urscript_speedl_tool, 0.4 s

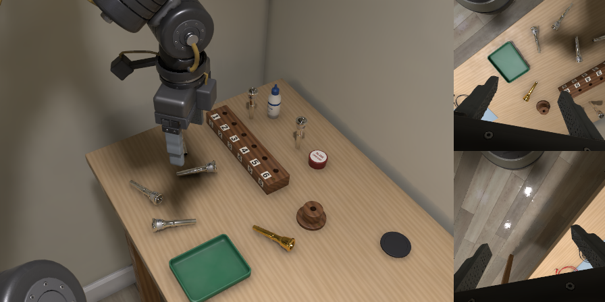R -108 624 162, 0 100 0, 24 0 97, 110. L -58 562 568, 0 100 1, 28 -1 96, 83. Camera 1623, 0 72 69, 100 -1 0

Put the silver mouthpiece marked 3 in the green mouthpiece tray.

speedl(in_tool([0.000, 0.000, 0.000, 0.00, 0.00, 0.00]), a=5) # right
rq_move(0) # right
speedl(in_tool([-0.036, 0.147, 0.056, -0.32, -0.01, 0.96]), a=5) # left
rq_move(186) # left
